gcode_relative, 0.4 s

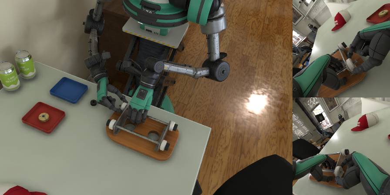R 438 44 58, -3 89 -46, 100 0 -8, 20, tips 15 23 124, 14 70 125, 7 45 63, -10 43 56, -22 42 51. L 440 102 32, 1 -1 -100, -100 0 -1, 23, tips 15 -28 124, 21 -66 126, 4 -66 125, -12 -66 122, -28 -68 109. Camera 1058 320 837, -66 -19 -73, -38 92 10

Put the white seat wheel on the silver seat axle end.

T1 G91 G1 X0.0 Y0.0 Z0.0 A0.0 B0.0 C0.0 S24.9
T1 M100 (thumb) 0.0 -11.7 1.8
T1 M100 (index) -1.3 11.8 1.9
T2 G91 G1 X0.0 Y0.0 Z0.0 A0.0 B0.0 C0.0 S33.7
T2 M100 (thumb) -1.0 -0.3 0.3
T2 M100 (middle) 0.5 1.0 0.1
